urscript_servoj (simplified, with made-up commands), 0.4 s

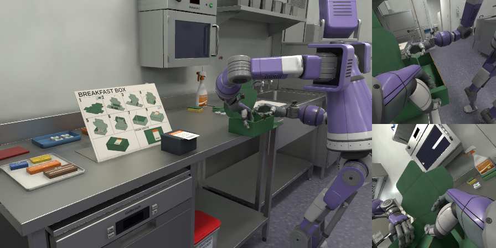R joints 9 23 0 101 113 -48 -17, 418 -108 987, 4 98 -18, 96 1 29, 38, tips 20 23 124, 21 76 125, 5 77 126, -9 79 121. L joints 105 42 -117 94 -44 51 125, 382 88 951, -36 -2 -93, -5 100 0, 18, tips 17 -30 122, 20 -60 122, 4 -65 123, -12 -74 121. Torso joints 502. Base. Camera -329 1393 1344, 64 -73 -26, -75 -66 1
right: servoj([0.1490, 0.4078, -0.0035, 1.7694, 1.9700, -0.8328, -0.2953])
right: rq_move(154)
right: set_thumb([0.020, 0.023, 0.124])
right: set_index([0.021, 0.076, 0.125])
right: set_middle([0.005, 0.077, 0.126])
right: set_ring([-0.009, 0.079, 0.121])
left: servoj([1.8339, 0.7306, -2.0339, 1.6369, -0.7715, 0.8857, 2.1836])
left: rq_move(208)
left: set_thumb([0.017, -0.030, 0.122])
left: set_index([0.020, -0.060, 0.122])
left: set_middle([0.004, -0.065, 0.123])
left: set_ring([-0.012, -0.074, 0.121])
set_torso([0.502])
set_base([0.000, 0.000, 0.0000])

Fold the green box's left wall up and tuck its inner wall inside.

right: servoj([0.1510, 0.4035, -0.0069, 1.7447, 1.9752, -0.8412, -0.2921])
right: rq_move(138)
right: set_thumb([0.015, 0.018, 0.125])
right: set_middle([0.004, 0.077, 0.126])
right: set_ring([-0.013, 0.078, 0.121])
left: servoj([1.8645, 0.6841, -2.0840, 1.6307, -0.8258, 0.8704, 2.2580])
left: rq_move(255)
left: set_thumb([0.018, -0.056, 0.113])
left: set_index([0.020, -0.051, 0.120])
left: set_middle([0.004, -0.058, 0.122])
left: set_ring([-0.012, -0.070, 0.121])
set_torso([0.501])
set_base([0.000, 0.000, -0.0002])
